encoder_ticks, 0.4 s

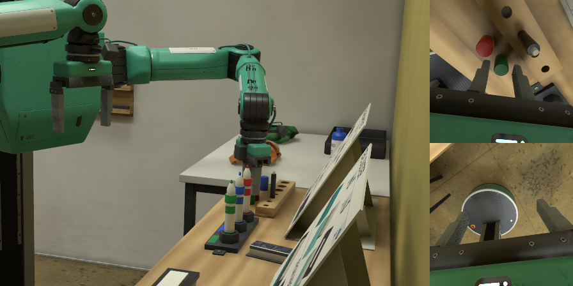R joints 106 50 -86 122 -72 98 -107, 458 -201 255, 0 0 -100, 0 -100 0, 110. L joints 96 53 -108 108 89 -76 113, 553 277 49, 0 0 -100, 86 -52 0, 37. Torso joints 527. Base. Camera 1360 -1026 453, -57 80 -19, 81 58 4
3259,2620,1070,3431,1226,3168,831,110,3136,2653,825,3277,3064,1178,3338,37,527,0,0,2048

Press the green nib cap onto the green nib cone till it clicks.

3259,2620,1070,3432,1226,3168,831,110,3116,2649,820,3270,3047,1194,3339,37,527,0,0,2048
